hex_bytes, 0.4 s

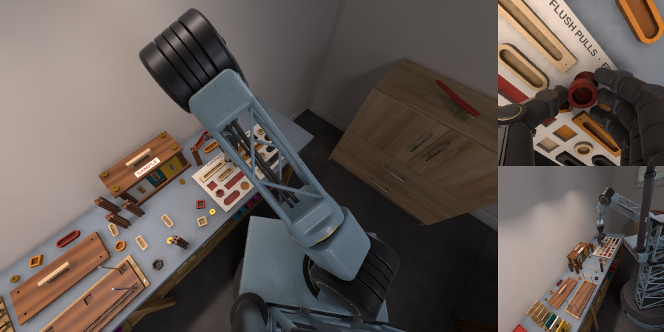R -96 879 557, 0 100 0, -1 0 100, 37, tips 0 -29 175, 30 25 177, 0 31 178, -30 25 177. Base. Camera 1724, 0 87 49, 100 0 0

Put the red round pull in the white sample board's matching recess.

7F982F87B800800800DA0800800800800800800800800800800800800800800800
